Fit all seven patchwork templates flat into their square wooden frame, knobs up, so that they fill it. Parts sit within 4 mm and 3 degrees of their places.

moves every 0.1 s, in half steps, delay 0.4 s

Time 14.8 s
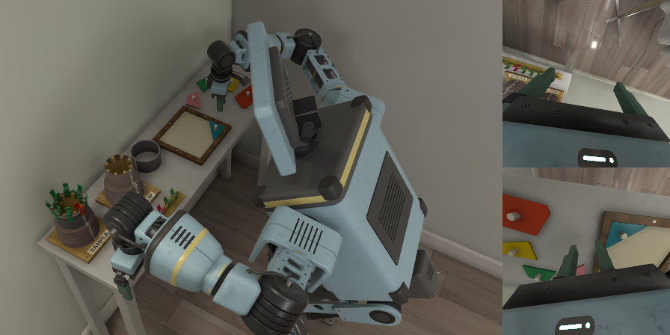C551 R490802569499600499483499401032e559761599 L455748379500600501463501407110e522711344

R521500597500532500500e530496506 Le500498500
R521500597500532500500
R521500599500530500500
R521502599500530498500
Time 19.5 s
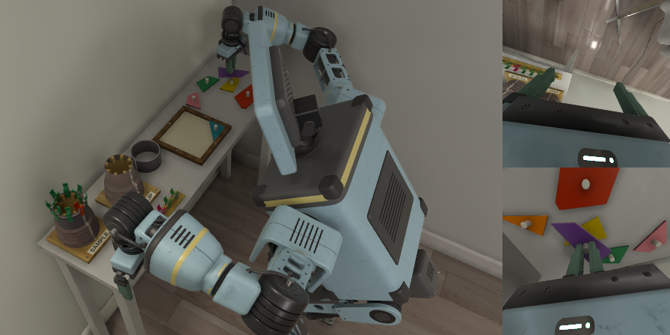C551 R496800608499600501448500414011e572761602 L455748379499600501463500407110e522710344

R472496398498464500500
R474502398498464500500
R471500400500464500500e445492479
R473500400500464500500e441492475
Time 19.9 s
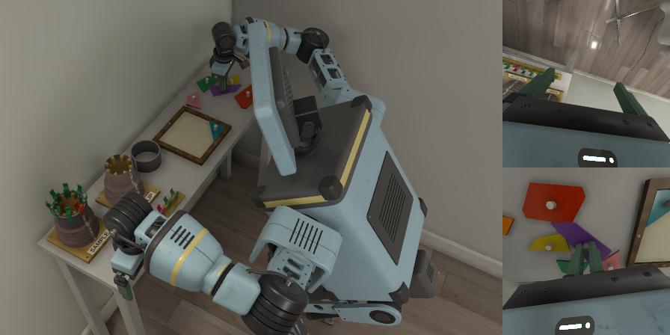C551 R490800585499600500473500404011e566761601 L455748379500600501463500407110e522711345

R474498398500466500500e440494471
R474500398500466500500e436492464
R473500400498466500500e436492460
R473502404498466500500
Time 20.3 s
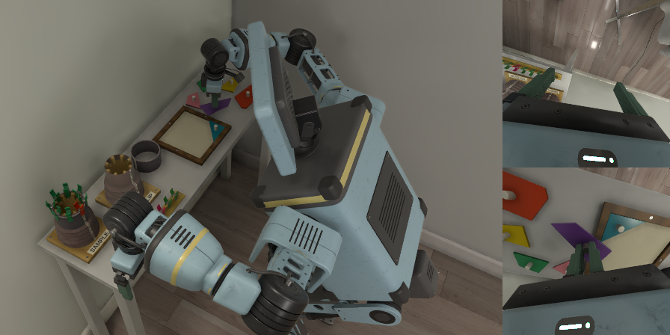C551 R484800563499600500500500400011e554760597 L455748379500600501463500407110e522711345

R476504419500470500500
R483508437500478502500
R490520461500486502500
R495532480
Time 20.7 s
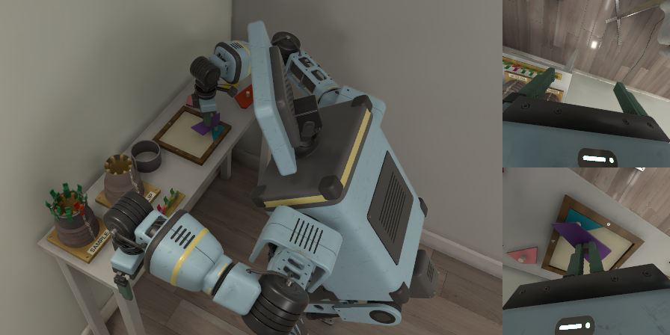C551 R478800541500600499526499404011e540758589 L455748379500600501463500407110e522711344

R498532494500498500500
R500522500
hold
R500502500
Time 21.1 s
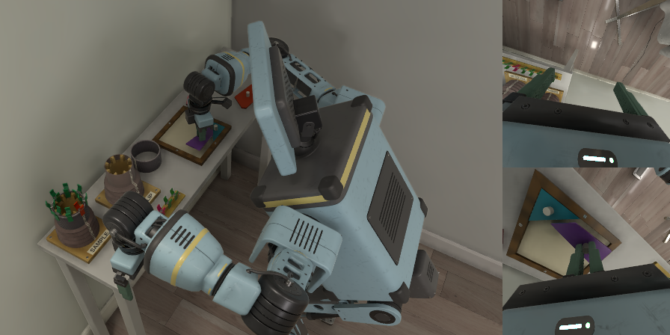C551 R475804529499600500541500409011e531759582 L455748379499600501463500407110e522711344

hold
hold
R500504500
R498508500
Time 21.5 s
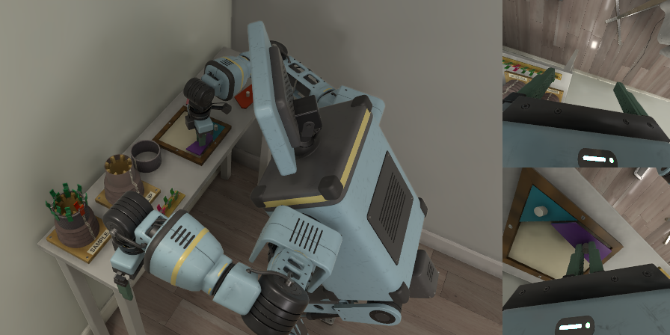C551 R475808528499600500541500409011e530762582 L455748379499600501463500407110e522711344

R498510500
R500510500
R502510498
R504506496
R502504494
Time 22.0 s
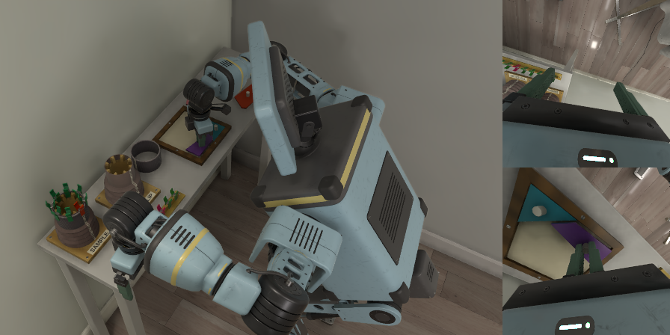C551 R475809528499600500541500409011e530763582 L455748379499600501463500407110e522711344

R502504496
hold
R500500500
hold
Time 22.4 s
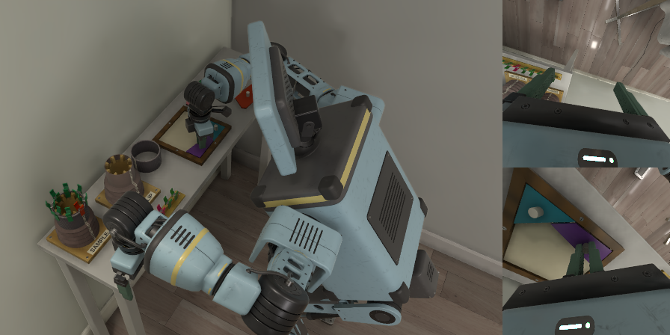C551 R475811527499600500541500409011e530764582 L455748379499600501463500407110e522711344

hold
R500500500500500500521
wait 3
R500494500
R500484500e500486500
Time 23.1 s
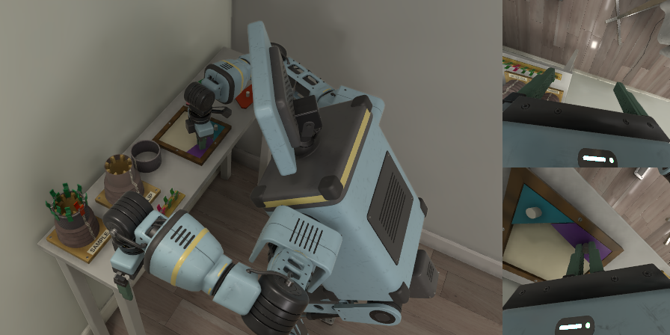C551 R475811527499600500541500409012e530764582 L455748379499600501463500407110e522711344

R502472504498502500500e504480502
R505462510500504500500
R513464527500508500500
R523480547500514500500
